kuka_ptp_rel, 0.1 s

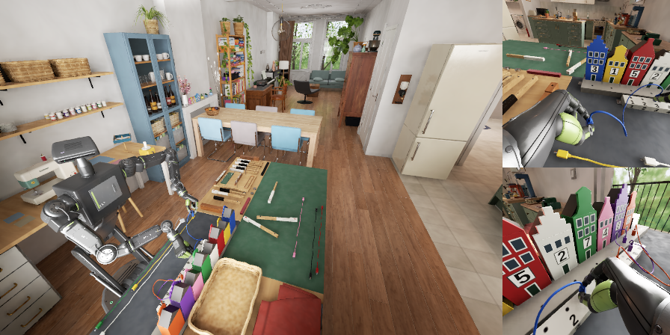R joints 44 3 -59 73 -13 -82 129, 622 -12 52, 56 30 -77, 49 -87 2, 0, tips 15 37 124, 19 58 126, 7 45 63, -10 43 56, -22 42 51. L joints 67 75 -97 123 17 -37 124, 465 240 100, 26 -57 -78, -91 -42 1, 1, tips 15 -37 124, 16 -60 125, 6 -45 63, -10 -43 56, -22 -42 51. Torso joints 437. Base. Camera 1186 -653 1077, -27 82 -51, 95 31 -2

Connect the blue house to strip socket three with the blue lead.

R: SET_thumb({thumb_x 1.2, thumb_y 0.2, thumb_z 0.8})
R: SET_index({index_x 1.1, index_y 0.4, index_z 0.8})
L: GRIP(0.0)
